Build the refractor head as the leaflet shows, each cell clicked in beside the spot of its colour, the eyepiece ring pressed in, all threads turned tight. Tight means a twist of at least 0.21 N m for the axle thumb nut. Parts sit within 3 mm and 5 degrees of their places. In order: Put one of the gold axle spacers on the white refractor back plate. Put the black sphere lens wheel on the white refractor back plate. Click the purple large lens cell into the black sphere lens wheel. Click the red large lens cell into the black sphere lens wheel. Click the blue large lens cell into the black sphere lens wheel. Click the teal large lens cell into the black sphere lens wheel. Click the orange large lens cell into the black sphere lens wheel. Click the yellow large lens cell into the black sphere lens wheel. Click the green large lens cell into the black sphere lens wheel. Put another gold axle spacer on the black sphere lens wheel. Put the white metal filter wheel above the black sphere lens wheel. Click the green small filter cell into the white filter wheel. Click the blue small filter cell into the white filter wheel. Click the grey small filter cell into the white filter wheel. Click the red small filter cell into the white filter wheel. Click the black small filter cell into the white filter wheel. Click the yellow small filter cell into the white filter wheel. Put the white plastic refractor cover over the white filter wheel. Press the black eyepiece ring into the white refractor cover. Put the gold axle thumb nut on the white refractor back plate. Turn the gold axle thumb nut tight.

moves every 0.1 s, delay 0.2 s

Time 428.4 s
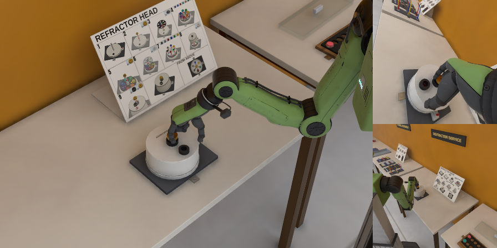C545 R500793530500600500400500497044t515504625i520582626m506543574r490541566e590776535

Ri496501499
Ri497499499
Ri499497500
R499500499i500495501
Ri501495501
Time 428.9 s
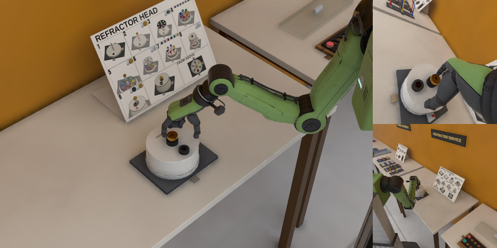C545 R498793534500600500400500501050t515504625i514595624m506543574r490541566e588775538

R501500501i501495501
R502500503500501500500i501495501
R506500506500503500500
R513500509500504500500i500494501
R517501508500503500500i500492501
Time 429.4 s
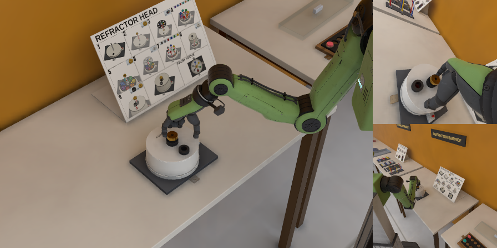C545 R497793535500600500400500502049t516504625i515592625m506543574r490541566e588775538

R518501502i501490501
R515500494500498499500i502489501
R511500487500495499500i503490501
R504501484500494500500i503494500
R498501483500494500500i504498500
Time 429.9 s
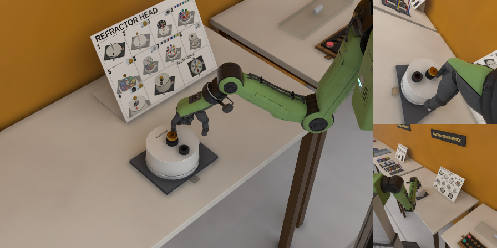C545 R504793537500600500400500505047t515504625i513589625m506543574r490541566e594777540

R492500487500495500500i502503500
R488501491500496499500i502507500
R486501495i500509500
R484501501500500500500i499513500
R485501507500503500500i499515499
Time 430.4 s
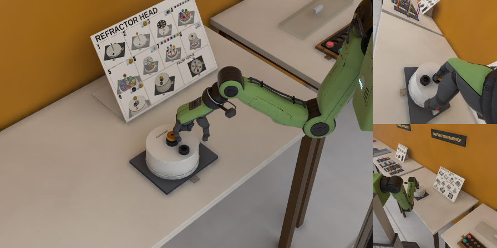C545 R503793531500600500400500497041t515504625i517578626m506543574r490541566e593777535

R489500512500505500500i497514499
R495500516500505500500i496510498
R502500516500505501500
R507499511500505501500i498499500
R511499507i499495501
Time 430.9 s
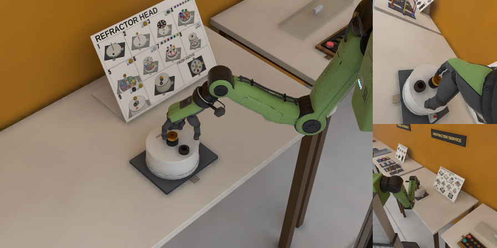C545 R498794533501600500400501500050t516504625i517594625m506543574r490541566e588775538

R513500503i500493501
R514501499i501491502
R513501494500498499500i502490502
R511501488500496499500i503489502
R505501484500494499500i505491501
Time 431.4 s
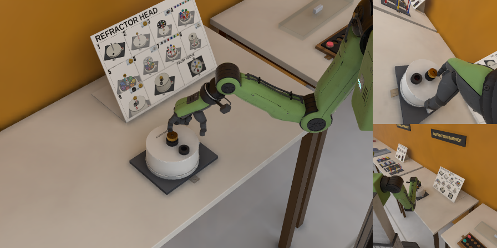C545 R502793537499600500400499506051t515504625i513596624m506543574r490541566e593777541

R498501481500494499500i505495501
R491501483500494500500
R487501489500496500500i502505500
R485501496i501509500
R484501501500500500500i500511499
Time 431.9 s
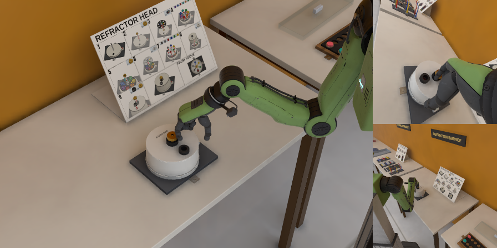C545 R505793532500600500400500499043t516504625i516580626m506543574r490541566e594777536

R486501506500502500500i500514499
R489500512500504500500i497513499
R494500516500505500500i495510499
R501500516500505500500i495504499
R507499512500504500500i497500499
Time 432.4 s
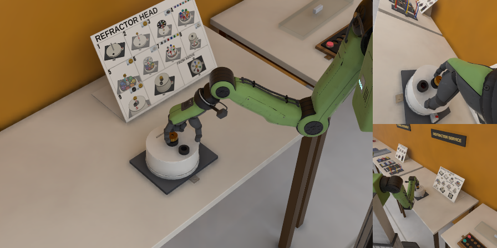C545 R498794532500600500400500499048t515504625i519592625m506543574r490541566e589775537

R511499507500503500500i499496500
R513500502i500494501
R514501499i501492502
R513501494500498500500i502491502
R510501489500496500500i503489502
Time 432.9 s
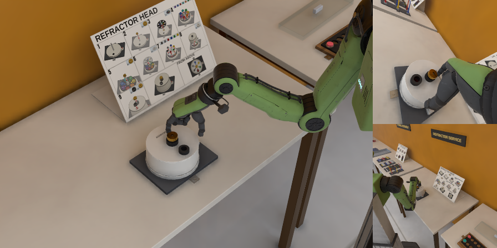C545 R501793537500600500400500506051t515504625i513596624m506543574r490541566e592776541

R505501484500494500500i505490501
R499501481500493499500
R491501482500494499500i505500500
R486501488500496499500i502505500
R485501496i501508500
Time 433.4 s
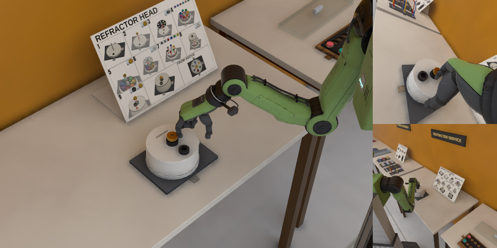C545 R506794533500600500400500500043t516504625i515581626m506543574r490541566e595778537

R485501502500500500500i500511500
R485501506500502501500i500514500
R487500511500504500500i497516499
R490500513500504500500i495519499
R492501513i493523498
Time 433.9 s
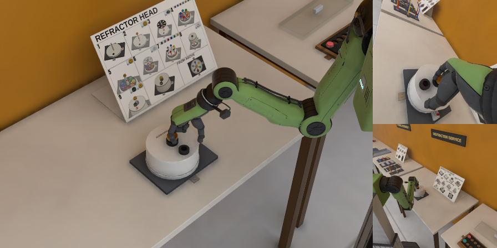C545 R500794530500600500400500497041t515504625i520577626m506543574r490541566e590776536

Ri492526497
Ri490528496
Ri489530495
Ri487531494
R499501506500500501500i486531493
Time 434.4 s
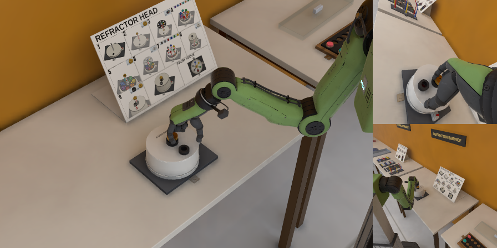C545 R500794531500600500400500499041t515504625i522578626m506543574r490541566e589776536

R509501495500496501500i486531492
R510502492499495500500i488518492
R504500493i502490503
R494498496i504480506
R485499500500501500500i505481505
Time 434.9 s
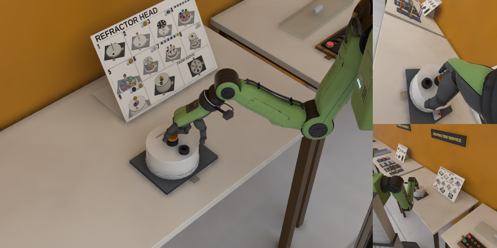C545 R502794529500600499400500494058t516504625i510611620m506543574r490541566e593777533

R482501506500502499500i503490502
R484501511500504499500
R489500513500505500500
R494499514500506501500i500499500
R497499511
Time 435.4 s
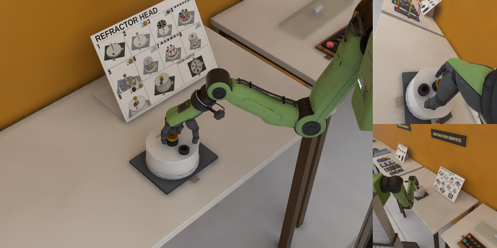C545 R496794530501600499400501496048t516504625i515590625m506543574r490541566e587775535

R498500505500502500500
hold
hold
hold
hold
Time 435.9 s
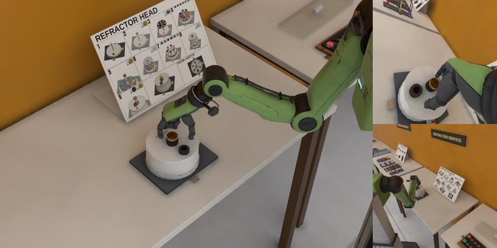C545 R494794534500600499400500503047t516504625i515589625m506543574r490541566e585774538

R496500500501499500500t499504500i500496500
R492500500t499511500i500489500
R493500499i500489500
R496501499500499500500t500508500i500496500
Rt500502500i500497500
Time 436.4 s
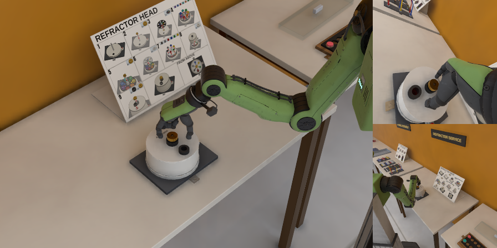C545 R493794534500600500400500502044t515506625i515587625m506543574r490541566e584773538

Rt500502500
Rt501500500i500496500
Rt501509499i501490499m500500498r500500499
Rt500501500i501500500m500500501r500500501
Ri500503500m500500501
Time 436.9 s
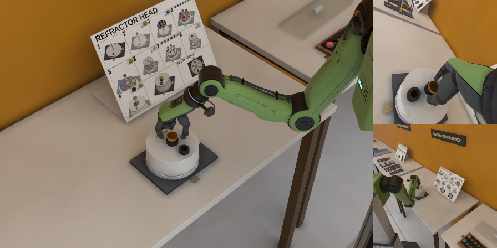C545 R491794534500600500400500501029t515516625i515576626m506543574r490541566e583773538

Rt499504500i499496500
Rt500505500i499495500
Rt500506500i500495500
Rt500505500i500495500
Rt500505500i500495500
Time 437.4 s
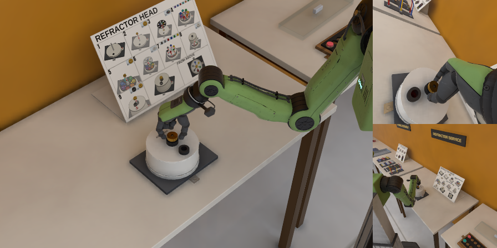C545 R491794534500600500400500501020t515522625i515571625m506543574r490541566e583773538

Rt500502500i500495500
Rt500503499i500496499
Rt501510497i502490497m500500498r500500498
Rt501516495i502484495m500500497r500500497
Rt501518495i502483495m500500497
Rm500500497r500500497
Rm500500497r500500497
R500499500m500500497r500500497
Rm500500497r500500497
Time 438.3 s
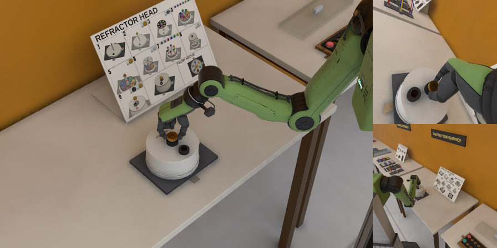C545 R491794534500600500400500501014t515526624i515567625m506543571r490541563e583773538

hold
Rm500500497r500501497
hold
Rm500500497r500501498
hold
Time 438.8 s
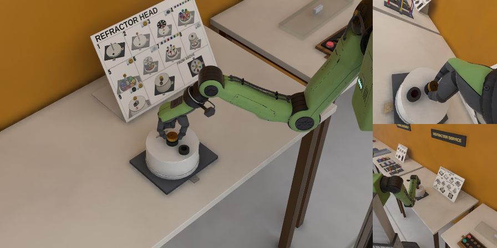C545 R491794534500600500400500501014t515526624i515567625m506543566r490541559e583773538

Rm500501498r499501499
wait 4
Rt501516496m500500501r500500501
Rt500502499i500499499m500500502
Rt500495500i500505500m500500503r500499502
Rt495496500i504504500r500499502
Rt489499500i511501500m500500502r500499503
Rt484505500i515495500m500500502
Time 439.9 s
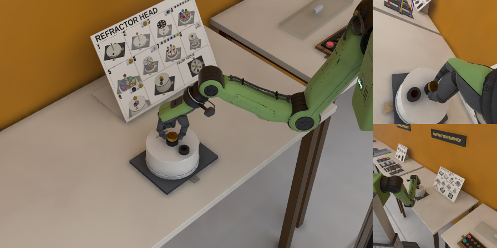C545 R491794534500600500400500501017t515524624i515569625m506544565r489542557e583773538

Rt486508500i514492500
Rt494510500i506491500m500500502r500500501
Rt505513500i497488498r500500501
Rt512517498i491484495
Rt516511499r500500501
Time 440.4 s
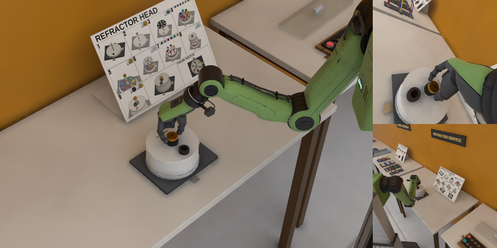C545 R491794534500600500400500501009t497529624i533563625m506544568r489541560e583773538

hold
Rt515510498i492487495m500500501
R500500500500500500500t516511497
Rt517512497i492486494
Rt518513496i493486493
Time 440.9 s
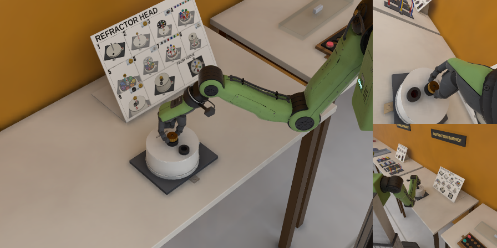C545 R491794534500600500400500501005t500533624i529561625m506544569r489541562e583773538

Rt519514496i493486494
Rt519515496i494485494r500500501
Rt519515496
Rt514515497
Rt514508498i500490497
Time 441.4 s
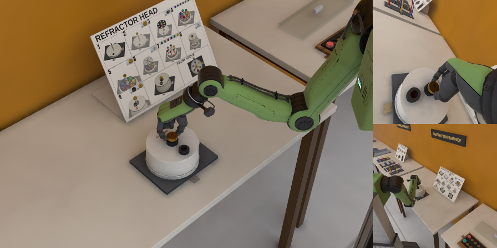C545 R491795534500600500400500500009t501531622i519564625m506544569r489541562e583773538

Rt512496501i499501500
Rt512491502i499507501
Ri499506500
hold
hold
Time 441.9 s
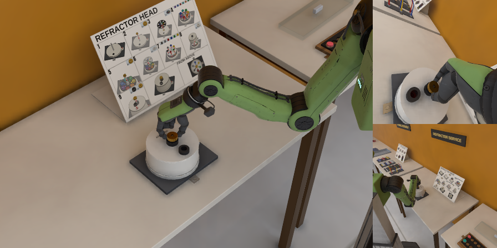C545 R491794534500600500400500500016t510525624i515568625m506544569r489541563e583773538

hold
hold
Rm500499503r500499502
Ri500500501m500499504r501499503
Rt500499500i500502501r501499503
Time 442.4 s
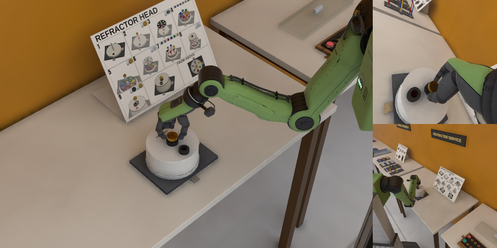C545 R491794534500600500400500501021t515522624i515571625m506544569r489541563e583773538

R500500500502497500500m500500502
R500500499505492500500t500499500
R499500499507489501500
R499500499508488501500m500501501
R500500498508489501500
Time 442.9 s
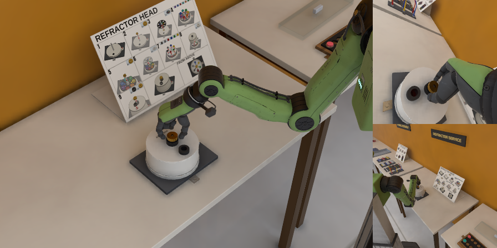C545 R491794534500600504400500495022t515521624i515573626m506543573r490540566e583773537

R500500498507489501500
R501500499505492501500
hold
hold
R500501500500500500500
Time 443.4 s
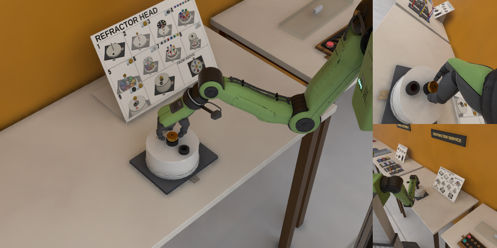C545 R491794534496599516403500476023t515521624i515574626m506544574r490540566e583773536

hold
Rt500505500i500493500
Rt500510500
Rt500505500i500493500
Rt500501499i500497499
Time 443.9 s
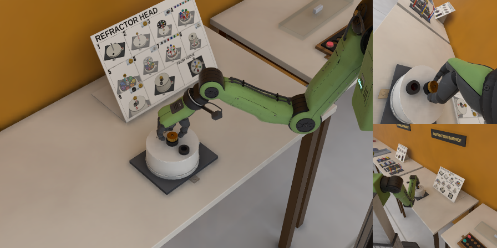C545 R491794534496598517403500475021t515522624i515572626m506544574r490540566e583773536

Rt502514496i502484495m500500498r500500499
Rt503527491i504472490m500500497r500500497
Rt504535486i506466485m500500497
R500499499499501500500m500500497r500500497
R500499499499502500500m500500497r500500497
